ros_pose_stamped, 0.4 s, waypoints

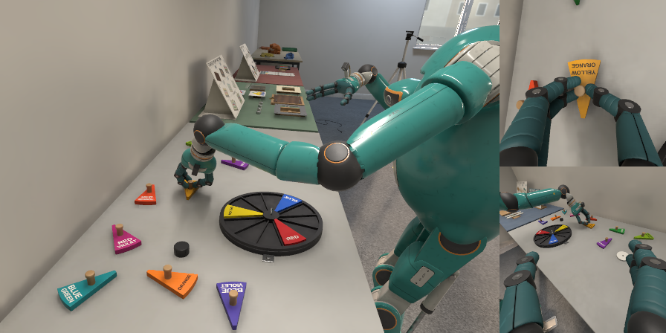R 393 -91 228, 35 88 -30, 92 -38 -4, 126, tips 0 -75 146, 12 74 147, -12 74 147. L 609 373 32, 47 -29 -83, -83 -46 -31, 6, tips 0 11 144, 12 -11 146, -12 -12 146. Base. Camera 81 1021 460, 43 -81 -41, -87 -49 5
right_pose: {position: {x: 0.3931, y: -0.0910, z: 0.2278}, orientation: {x: -0.678, y: -0.438, z: -0.482, w: 0.341}}
right_gripper: {position: 0.1261}
right_thumb: {thumb_x: 0.0000, thumb_y: -0.0749, thumb_z: 0.1456}
right_index: {index_x: 0.0115, index_y: 0.0736, index_z: 0.1467}
right_middle: {middle_x: -0.0115, middle_y: 0.0736, middle_z: 0.1467}
left_pose: {position: {x: 0.6088, y: 0.3729, z: 0.0321}, orientation: {x: -0.803, y: 0.521, z: -0.289, w: 0.005}}
left_gripper: {position: 0.0057}
left_thumb: {thumb_x: 0.0000, thumb_y: 0.0114, thumb_z: 0.1443}
left_index: {index_x: 0.0115, index_y: -0.0106, index_z: 0.1455}
left_middle: {middle_x: -0.0115, middle_y: -0.0122, middle_z: 0.1461}
base: {forward: 0.0000, left: 0.0000, turn_left: 0.000}

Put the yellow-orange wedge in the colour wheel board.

right_pose: {position: {x: 0.3932, y: -0.0910, z: 0.2277}, orientation: {x: -0.678, y: -0.438, z: -0.481, w: 0.341}}
left_pose: {position: {x: 0.5900, y: 0.3767, z: 0.0915}, orientation: {x: -0.883, y: 0.367, z: -0.288, w: 0.054}}
left_gripper: {position: 0.0000}
left_thumb: {thumb_x: 0.0000, thumb_y: 0.0075, thumb_z: 0.1433}
left_index: {index_x: 0.0115, index_y: -0.0079, index_z: 0.1452}
left_middle: {middle_x: -0.0115, middle_y: -0.0078, middle_z: 0.1447}
